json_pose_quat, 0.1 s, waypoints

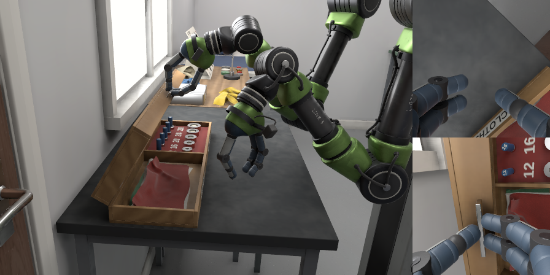R 598 34 230, 57 0 -82, -82 1 -57, 0, tips 0 -9 145, 12 8 146, -12 8 147. L 419 251 107, 0 0 -100, 83 56 0, 27, tips 0 22 145, 12 -21 146, -12 -21 147. Base. Camera 471 975 464, 3 -93 -36, -100 -5 3
{"right": {"position": [0.598, 0.034, 0.230], "rotation": [0.211, -0.671, 0.679, -0.209], "gripper": 0.000, "thumb": [0.000, -0.009, 0.145], "index": [0.012, 0.008, 0.146], "middle": [-0.012, 0.008, 0.147]}, "left": {"position": [0.419, 0.251, 0.107], "rotation": [0.001, -0.468, -0.884, -0.002], "gripper": 0.027, "thumb": [0.000, 0.022, 0.145], "index": [0.012, -0.021, 0.146], "middle": [-0.012, -0.021, 0.147]}, "base": [0.000, 0.000, 0.000]}

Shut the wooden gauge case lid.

{"right": {"position": [0.568, 0.032, 0.210], "rotation": [0.263, -0.653, 0.659, -0.265], "thumb": [0.000, -0.001, 0.142], "index": [0.012, 0.003, 0.143], "middle": [-0.012, 0.001, 0.144]}, "left": {"index": [0.012, -0.022, 0.146], "middle": [-0.012, -0.021, 0.146]}}
